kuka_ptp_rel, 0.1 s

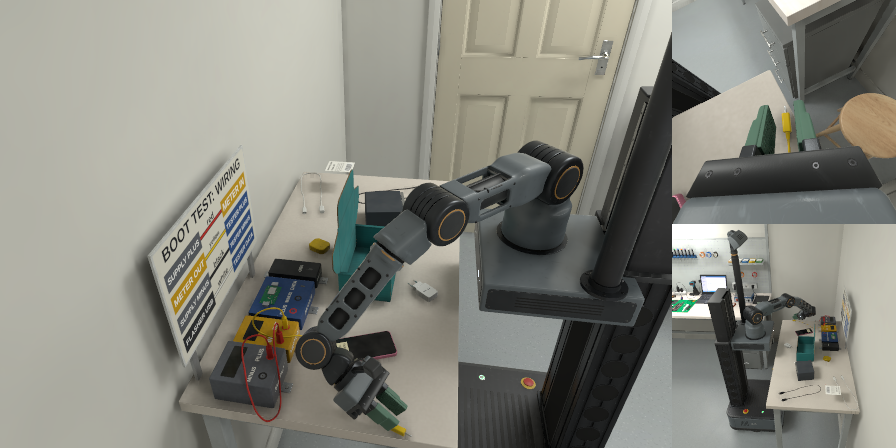R joints -43 81 50 51 88 42, 340 456 868, -82 30 -50, 35 94 0, 26. Torso joints 583. Base. Camera 306 1020 1682, 18 -81 -56, -98 -19 -4

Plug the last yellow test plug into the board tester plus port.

PTP_REL {A1 0.02, A2 0.78, A3 -0.61, A4 -0.01, A5 -0.10, A6 -0.16}
